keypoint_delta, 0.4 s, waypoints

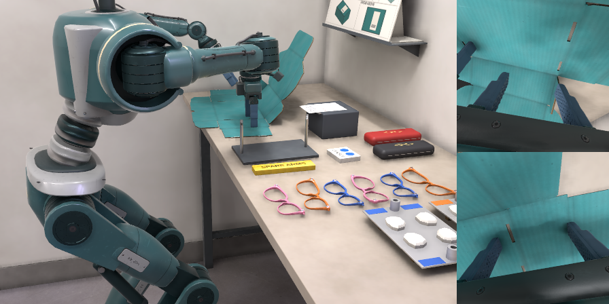R 65 469 1506, 1 100 0, 11 0 -99, 99. L 12 401 1716, 57 80 -16, 8 14 99, 70. Base. Camera 484, 0 36 93, 100 1 0

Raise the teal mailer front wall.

R499512500499500503500499494 L472478458492509481411542506 B500500500
